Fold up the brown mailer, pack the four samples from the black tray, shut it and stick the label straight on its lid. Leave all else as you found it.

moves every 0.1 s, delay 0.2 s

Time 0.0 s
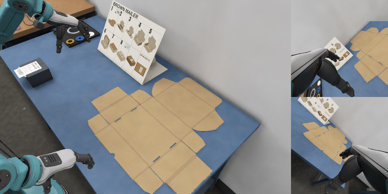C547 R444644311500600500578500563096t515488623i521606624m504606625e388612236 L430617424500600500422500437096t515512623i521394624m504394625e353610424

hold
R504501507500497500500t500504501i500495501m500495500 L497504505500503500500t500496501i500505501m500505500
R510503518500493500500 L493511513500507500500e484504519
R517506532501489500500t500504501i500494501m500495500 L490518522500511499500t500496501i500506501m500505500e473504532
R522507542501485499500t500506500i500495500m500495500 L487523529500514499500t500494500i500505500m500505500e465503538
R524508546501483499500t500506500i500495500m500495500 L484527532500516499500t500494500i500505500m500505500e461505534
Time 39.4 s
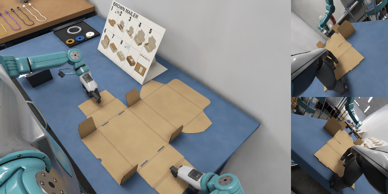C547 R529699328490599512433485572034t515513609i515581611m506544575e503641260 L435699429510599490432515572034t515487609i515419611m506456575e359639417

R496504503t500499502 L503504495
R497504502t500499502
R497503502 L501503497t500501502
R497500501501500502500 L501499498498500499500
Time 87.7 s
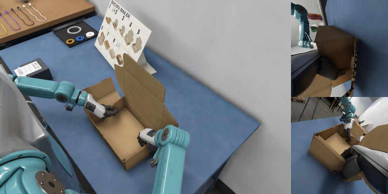C547 R499689356500600501439500579036t515528625i521580625m504580625e498647271 L462690406566557550440500580000t516461624i521449625m506450625e347644406

Rt500504500
Rt500504500
Rt500504500
Rt500502500
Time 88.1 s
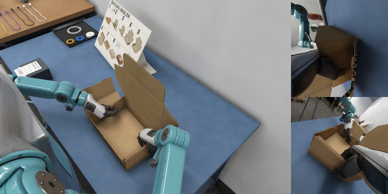C547 R499689356500600501439500579031t515533625i521580625m504580625e498647271 L462690406566557550440500580000t516461624i521449625m506450625e347644406

R499501499503500495500t501508497i500493500m500497500
R498501499507500488500t502519492i500486498m500493499
R497502498510499483500t503529486i500479496m500489498
R496501498511499480500t503525488m500492498
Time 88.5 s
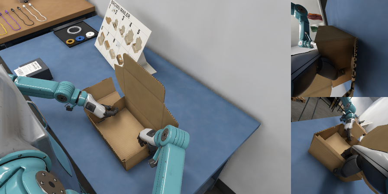C547 R499689356506600503439501579026t515537624i521578626m504579625e497647268 L462690406566557550440500580000t516461624i521449625m506450625e347644406

R496501499512499479500t503522490i499483496m500493499
R496501499513498479500i499483496m500494499
R496502499513498479500t503520491
R497502499512498479500t503521490i499484495m500495498
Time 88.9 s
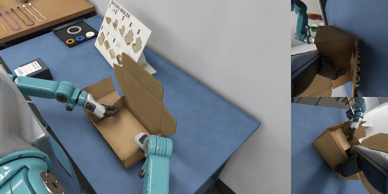C547 R499690356533592519439505579011t515544621i521571625m504571624e492649257 L462690406566557550440500580000t516461624i521449625m506450625e347644406

R497502499512499479500t503522490i499484495m500495498
R497503499512499479500
R497505500509499485500
R498507501
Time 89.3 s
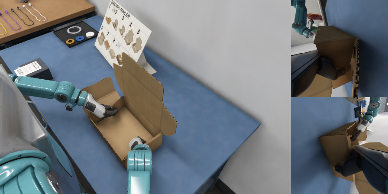C547 R499690355557574535440509579008t515546622i521569624m504568623e483651249 L462690406566557550440500580000t516461624i521449625m506450625e347644406

R499511500t502523488i500485496m500497500
R499513499t502525487
R499515499m500498500
R500517499
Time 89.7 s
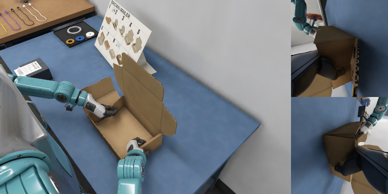C547 R499690356563568538441510580005t516545622i521565624m504566623e481652248 L462690406566557550440500580000t516461624i521449625m506450625e348644406

hold
Ri499490497
hold
hold
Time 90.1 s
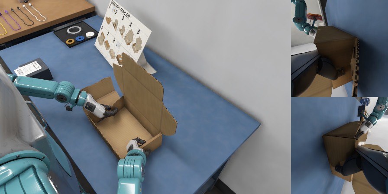C547 R499690356562569537441510580004t514545622i521564624m504565623e481652249 L461690406566557550440500580000t516461624i521449626m506450625e348644406

R500517500t504522489i500491497
Rt504519491i500494498m500501500
R500518499t503516493i500496499m500502501
Rt503515494i500497499m500503501 Lt504471486m499513492
Rt503514495i500498500
R501519499t503513495i500499500
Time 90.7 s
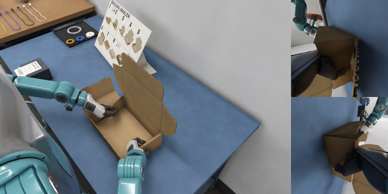C547 R499691356562569537441509580006t514544623i521563624m504566623e481652249 L461690406566557550440500580000t516461624i521449626m506450625e348644406

R501518499t503513495m500501500
Rt503513495
Ri500500499m500501500
Rt503513495
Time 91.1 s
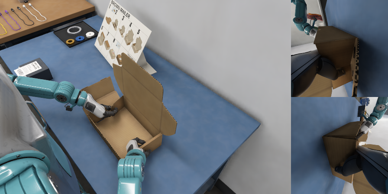C547 R499691356562570537441510580008t513542623i521563624m504568624e481652249 L461690406566556550440500580000t516461624i521449625m506450625e348644406

hold
hold
Rt503512495
Ri500500501
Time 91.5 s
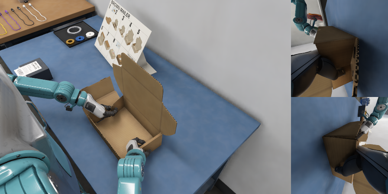C547 R499691356562570537441510580009t513542623i521564623m504569624e481652249 L461690406566557550440500580000t517461624i521449625m506450625e347644406

hold
Rt504512496
hold
Lt502479491i499513494m499511493
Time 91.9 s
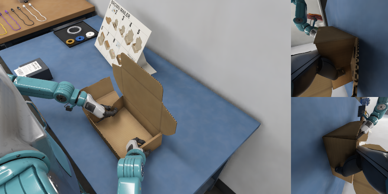C547 R499691356562570537441510580009t513542623i521564624m504569624e481652249 L461690405566557550440500580000t517461624i521449626m506450625e347644406

R501514500502497496500 Lt500494498i500504498m499503498
R501512501502496496500 Lt500501500i500499500m502499500
L501503502t500501500m504498500
R501512500 L501500503t500501500i499498500m502498500
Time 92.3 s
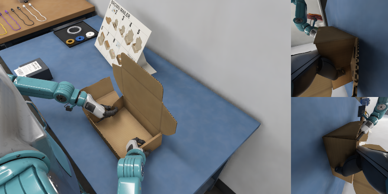C547 R498691356561570537440510580010t513541624i521564624m504569624e482652250 L461690405566557550440500580000t516462624i521448626m504450625e347644406

R500512500503498496500 L501489502t500502500i500498500m501498500
L501475502t500506500i500490500m501492500
R501512498t503513495i500498499m500499500 L501461501t499512499i500487500m500488500e495496502
L500453502499500501500t499517500i500485500m499485501e497493508
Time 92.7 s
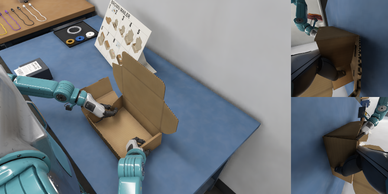C547 R498691357561569539439510579008t514543623i521565624m504569624e482652250 L461687406566557550440500580004t516465624i521445626m507447625e346643407

L497451504494501504500t499512500i500489500m499490500
L493453508489502508500t500505501m498492500
L489461510485504512500t500499501
L486470512483505514500t500498500m498497500
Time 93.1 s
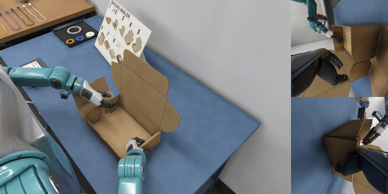C547 R498691357561569539439510579007t514544623i521565624m504568624e482652249 L460667407564562546440502580035t515480624i521429626m506431625e346636415

L484478514481504515500e501467524
L484483517480503515500
L484490519480503514500
L483496522480503513500
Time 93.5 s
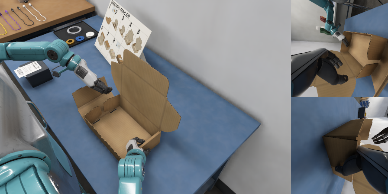C547 R498691357561569539439510579007t514544623i521565624m504568624e482652249 L453656411551582525444510582036t515479624i521428626m504428625e347622426

L482500523479503513500
L482503524479503512500
L481506526479502511500
L478509530479502509500
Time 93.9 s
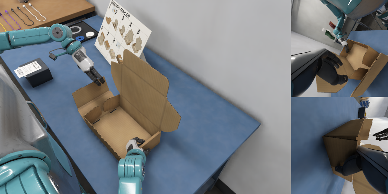C547 R498691357561569539439510579007t514544623i521565624m504568624e482652249 L445654419535594497444524580036t515479624i521428626m504427625e348619428

L474514534480502503500
L474522535482502497500
L481532526486501494500
L490538514489500493500
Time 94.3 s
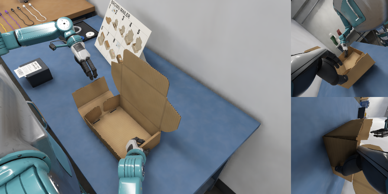C547 R498691357561569539439510579007t514544623i521565624m504568624e482652249 L433660432529589465446545570036t515479624i521428626m504427625e352623428

L497535504493500495500
L501527499496500497500
L502515499
L501506499
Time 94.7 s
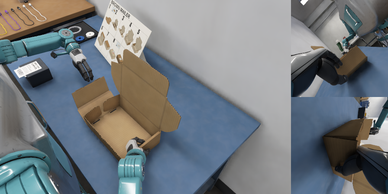C547 R498691357561569539439510579007t514544623i521565624m504568624e482652249 L430672435536582454450558564036t515479624i521428626m504427625e359630425

hold
hold
hold
hold
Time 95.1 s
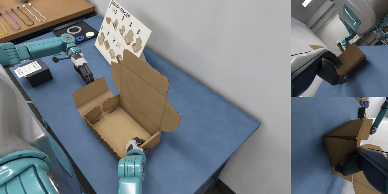C547 R498691357561569539439510579007t514544623i521565624m504568624e482652249 L431674434536581454450558564036t515479624i521428626m504427625e360631425

L499507495499498500500t500503500i500497500m500497500
L498514488498496499500t500508500i500492500m500492500
L497519481498495498500t500508500i500492500
L499520477498495498500m500495500e483508488
L507513474498496499500e487506490
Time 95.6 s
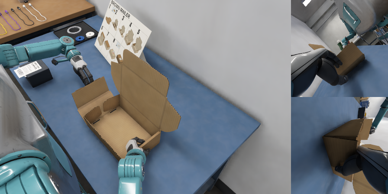C547 R498691357561569539439510579007t514544623i521565624m504568624e482652249 L430678431538580454448560561046t515484624i521422626m504422625e356633422

L516502474500498500500
L521492475502499501500
L522486476503500503500
L523485476503500504500
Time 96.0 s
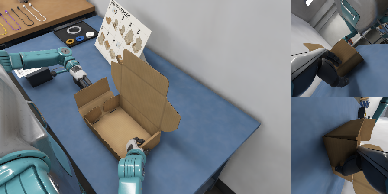C547 R498691357561569539439510579007t514544623i521565624m504568624e482652249 L435681419541580456446560559052t515487624i521419626m504419625e351635418

L524488475504500504500
L524493475507500506500
L523498476510500509500
L518504481512500511500i500498500
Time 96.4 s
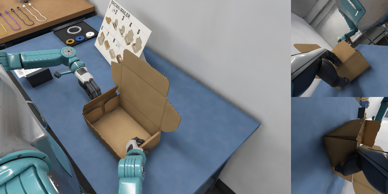C547 R498691357561568539439510579007t514544623i521565624m504568624e482652249 L443676410536584460443554562052t515487624i521420626m504419625e352634419

L514508485514500512500
L509511490514500513500
L506514494514500513500
L503517498513500513500
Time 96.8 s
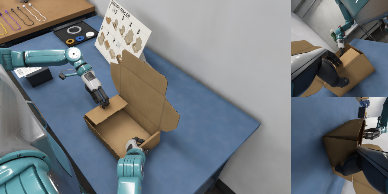C547 R498691357562568539440510579007t514544623i521565624m504568624e481652250 L449678403522595477436532570053t515487624i521419626m504420625e358632423

L500518501512500512500
L498517503510500509500e509497504
L497514505508500506500i500501500e506497503
L497508504505500504500
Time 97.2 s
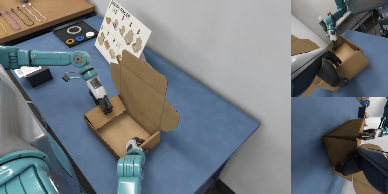C547 R498691357562569538440510579007t514544623i521565624m504568624e481652250 L449685403504600496432506574054t515487624i521418625m504418625e363632425

L499504502
hold
Li500503500m501502500
hold
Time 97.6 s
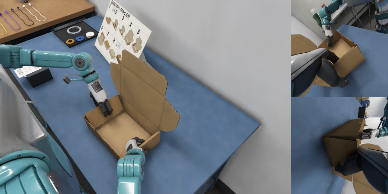C547 R498691357562569538440510579007t514544623i521565624m504568624e481652250 L449687404501600500432501574055t515487624i521418625m504417625e364631425

L502503503m500503500
L507505505i500504500m500503500
L512507507
L514507508m500503500
L511505507m500503500
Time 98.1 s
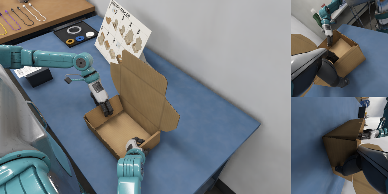C547 R498691357562569538440510579007t514544623i521565624m504568624e481652250 L451688405500600500433500574054t515487624i521418625m505418625e367633425

L506503505m499503500
Li499503500
hold
hold
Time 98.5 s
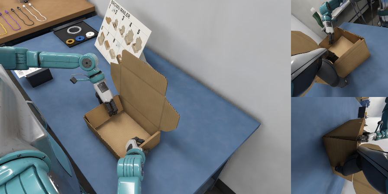C547 R498691357562568538440510579007t514544623i521565624m504568624e481652250 L454689407500600500433500574053t515487624i521419625m504419626e370633424

Lt500495500i500501500m500501500
hold
L500501502t500495500i500500499
Lt500496500i500501500m500501500
Lt500496500i500501500
